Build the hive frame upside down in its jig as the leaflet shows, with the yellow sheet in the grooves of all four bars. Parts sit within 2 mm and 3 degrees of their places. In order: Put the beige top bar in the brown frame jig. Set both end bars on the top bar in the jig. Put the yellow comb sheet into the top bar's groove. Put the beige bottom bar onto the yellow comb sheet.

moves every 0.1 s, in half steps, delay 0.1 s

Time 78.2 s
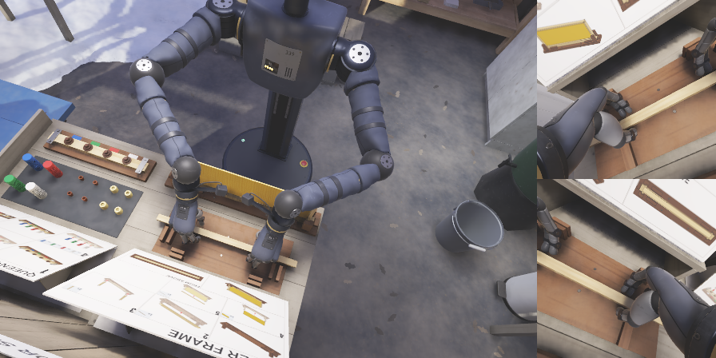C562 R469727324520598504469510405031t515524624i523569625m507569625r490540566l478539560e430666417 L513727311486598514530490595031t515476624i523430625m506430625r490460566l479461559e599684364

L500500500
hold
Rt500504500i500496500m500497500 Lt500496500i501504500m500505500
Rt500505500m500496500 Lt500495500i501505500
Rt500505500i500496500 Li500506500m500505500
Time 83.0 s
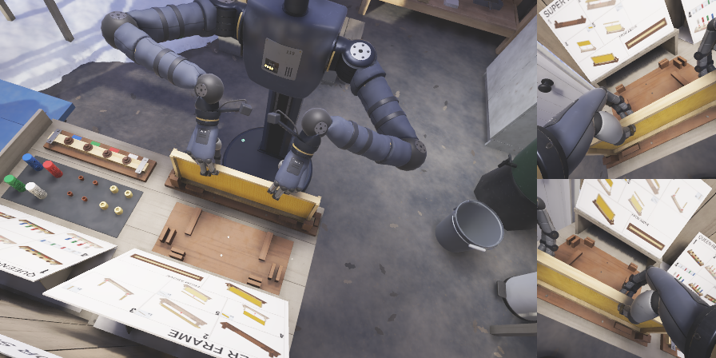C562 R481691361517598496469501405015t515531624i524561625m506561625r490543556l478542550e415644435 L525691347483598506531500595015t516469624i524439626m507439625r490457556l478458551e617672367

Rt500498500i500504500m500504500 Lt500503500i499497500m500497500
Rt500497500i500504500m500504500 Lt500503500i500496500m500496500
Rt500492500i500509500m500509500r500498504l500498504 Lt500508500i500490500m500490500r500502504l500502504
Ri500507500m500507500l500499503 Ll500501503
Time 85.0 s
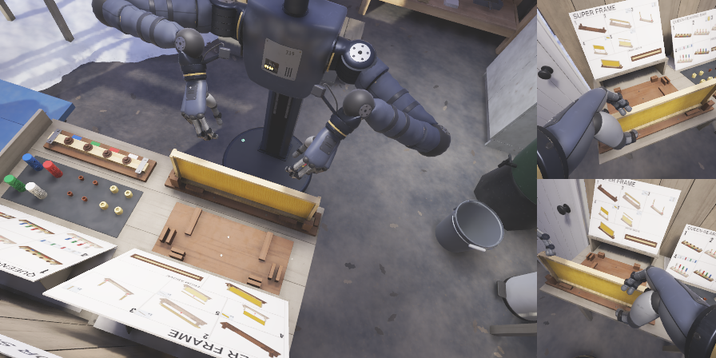C562 R481674386548586484470499405035t515522624i524572625m507572625r490540566l479539559e400648466 L537674360452586515530501595037t515479624i523427626m507427625r490460566l479461560e642669383

R498500510
L501500497
hold
R500498500499500498500
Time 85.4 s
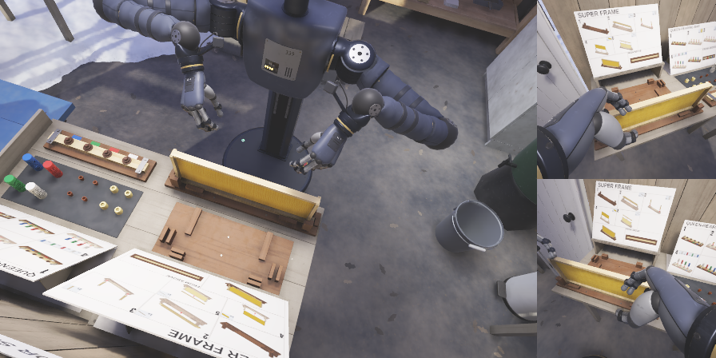C562 R481674388551584484470501405035t515522624i524572625m507572625r490540566l479539559e399649468 L538673361449584516530500595037t515479624i523427626m507427625r490460566l479461560e644669385

hold
hold
hold
hold
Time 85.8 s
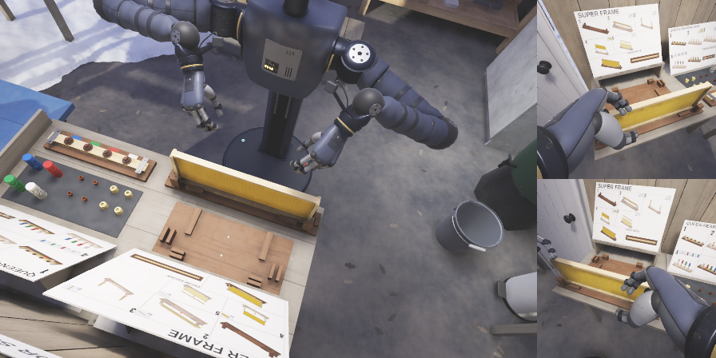C562 R481673388552584484470500405035t515522624i524572625m507572625r490540566l479539559e399649468 L538673361449584516530500595037t515479624i523427626m507427625r490460566l479461560e643669385

hold
hold
hold
hold
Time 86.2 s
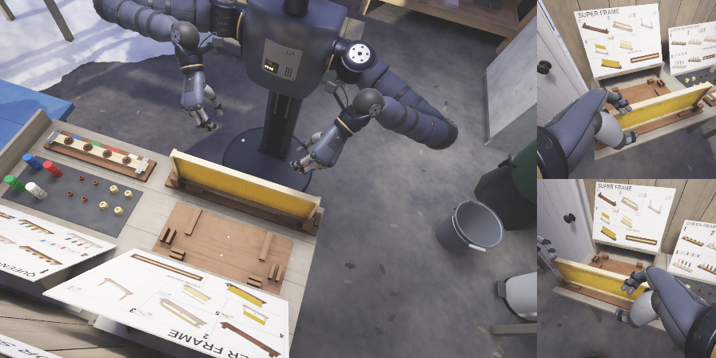C562 R481673388552584484470500405035t515522624i524572625m507572625r490540566l479539559e399649468 L538673361449584516530500595037t515479624i523427626m507427625r490460566l479461560e643669385

hold
hold
hold
hold
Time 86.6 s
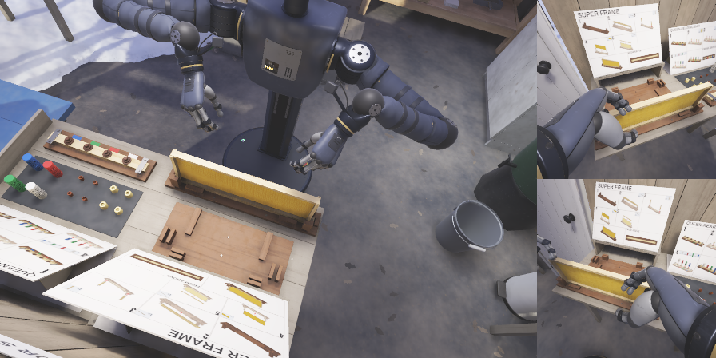C562 R481673388552584484470500405035t515522624i524572625m507572625r490540566l479539559e399649468 L538673361449584516530500595037t515479624i523427626m507427625r490460566l479461560e643669385

done
